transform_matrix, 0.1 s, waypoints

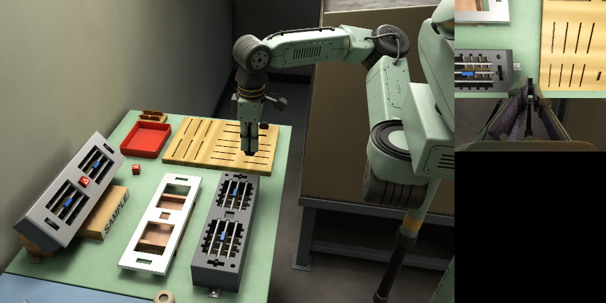R 550 -145 109, 0 -1 -100, 0 -100 1, 7. Base. Camera 428 666 706, 18 -78 -61, -98 -21 -2
matrix: 1.000 0.005 0.001 0.550 0.005 -1.000 -0.009 -0.145 0.001 0.009 -1.000 0.109; gripper: 0.007
base: 0.000 0.000 0.000

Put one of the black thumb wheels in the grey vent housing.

matrix: 1.000 0.005 -0.001 0.552 0.005 -1.000 -0.001 -0.087 -0.001 0.001 -1.000 0.109; gripper: 0.000
